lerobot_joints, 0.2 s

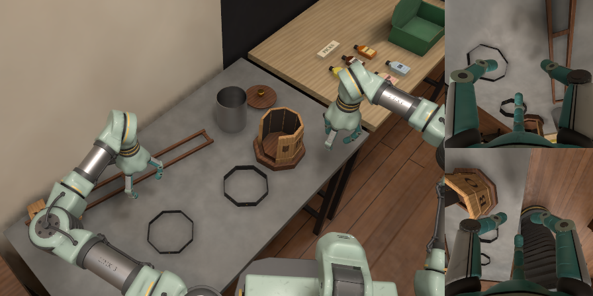R joints 111 20 -102 74 -106 108 -10, 580 -107 210, 4 2 -100, -88 -47 -4, 47, tips 0 -32 147, 27 16 147, -27 15 147. L joints 96 70 -85 97 -130 125 34, 452 451 147, -1 -1 -100, 63 78 -2, 82, tips 0 50 147, 42 -24 147, -43 -25 147. Torso joints 310. Base. Camera -161 139 1131, 60 7 -80, 7 -100 -3
{"right_j1.pos": 110.8, "right_j2.pos": 20.1, "right_j3.pos": -102.1, "right_j4.pos": 74.3, "right_j5.pos": -105.8, "right_j6.pos": 107.6, "right_j7.pos": -10.0, "right_grip.pos": 33, "right_thumb_x.pos": 0.0, "right_thumb_y.pos": -31.7, "right_thumb_z.pos": 146.7, "right_index_x.pos": 27.0, "right_index_y.pos": 15.7, "right_index_z.pos": 146.6, "right_middle_x.pos": -27.0, "right_middle_y.pos": 15.3, "right_middle_z.pos": 146.9, "left_j1.pos": 96.4, "left_j2.pos": 69.9, "left_j3.pos": -85.1, "left_j4.pos": 96.6, "left_j5.pos": -129.8, "left_j6.pos": 125.2, "left_j7.pos": 34.0, "left_grip.pos": 58, "left_thumb_x.pos": 0.0, "left_thumb_y.pos": 49.6, "left_thumb_z.pos": 146.7, "left_index_x.pos": 42.1, "left_index_y.pos": -24.3, "left_index_z.pos": 146.8, "left_middle_x.pos": -42.7, "left_middle_y.pos": -24.8, "left_middle_z.pos": 146.5, "t1.pos": 309.6, "forward.pos": 0.0, "left.pos": 0.0, "turn_left.pos": 0.0}

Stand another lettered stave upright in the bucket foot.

{"right_j1.pos": 110.8, "right_j2.pos": 20.1, "right_j3.pos": -102.1, "right_j4.pos": 74.3, "right_j5.pos": -105.8, "right_j6.pos": 107.6, "right_j7.pos": -10.0, "right_grip.pos": 33, "right_thumb_x.pos": 0.0, "right_thumb_y.pos": -31.8, "right_thumb_z.pos": 146.7, "right_index_x.pos": 27.4, "right_index_y.pos": 15.8, "right_index_z.pos": 146.6, "right_middle_x.pos": -27.4, "right_middle_y.pos": 15.4, "right_middle_z.pos": 146.8, "left_j1.pos": 93.5, "left_j2.pos": 74.7, "left_j3.pos": -83.9, "left_j4.pos": 87.4, "left_j5.pos": -132.0, "left_j6.pos": 124.0, "left_j7.pos": 45.1, "left_grip.pos": 60, "left_thumb_x.pos": 0.0, "left_thumb_y.pos": 50.6, "left_thumb_z.pos": 146.7, "left_index_x.pos": 43.3, "left_index_y.pos": -24.9, "left_index_z.pos": 146.7, "left_middle_x.pos": -44.1, "left_middle_y.pos": -25.7, "left_middle_z.pos": 146.5, "t1.pos": 309.6, "forward.pos": -0.1, "left.pos": 0.0, "turn_left.pos": 0.0}
